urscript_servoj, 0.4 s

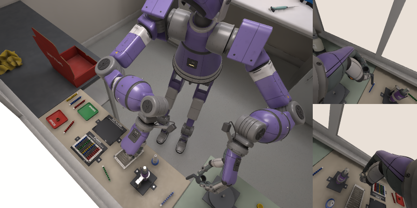R joints 89 18 -68 97 31 -102 79, 559 -23 1032, 3 0 -100, 96 -29 3, 5, tips 16 33 124, 16 62 125, 6 44 65, -10 42 57. L joints 50 55 -21 122 41 -71 87, 541 224 1077, 36 -55 -75, -84 -54 0, 20, tips 16 -29 124, 21 -65 125, 5 -64 125, -12 -60 122. Torso joints 477. Base. Camera 751 128 1737, -51 -22 -83, -45 89 4
servoj([1.5594, 0.3138, -1.1818, 1.6912, 0.5495, -1.7867, 1.3765]) # right
rq_move(240) # right
set_thumb([0.016, 0.033, 0.124]) # right
set_index([0.016, 0.062, 0.125]) # right
set_middle([0.006, 0.044, 0.065]) # right
set_ring([-0.010, 0.042, 0.057]) # right
servoj([0.8674, 0.9603, -0.3634, 2.1276, 0.7186, -1.2323, 1.5260]) # left
rq_move(201) # left
set_thumb([0.016, -0.029, 0.124]) # left
set_index([0.021, -0.065, 0.125]) # left
set_middle([0.005, -0.064, 0.125]) # left
set_ring([-0.012, -0.060, 0.122]) # left
set_torso([0.477])
set_base([0.000, 0.000, 0.0000])

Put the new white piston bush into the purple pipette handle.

servoj([1.5664, 0.1745, -1.2138, 1.5130, 0.5078, -1.7134, 1.3711]) # right
rq_move(255) # right
set_thumb([0.015, 0.039, 0.122]) # right
set_index([0.016, 0.057, 0.124]) # right
set_ring([-0.010, 0.042, 0.058]) # right
servoj([0.8680, 0.9607, -0.3628, 2.1289, 0.7192, -1.2328, 1.5266]) # left
rq_move(240) # left
set_thumb([0.016, -0.039, 0.122]) # left
set_index([0.020, -0.059, 0.123]) # left
set_middle([0.004, -0.062, 0.124]) # left
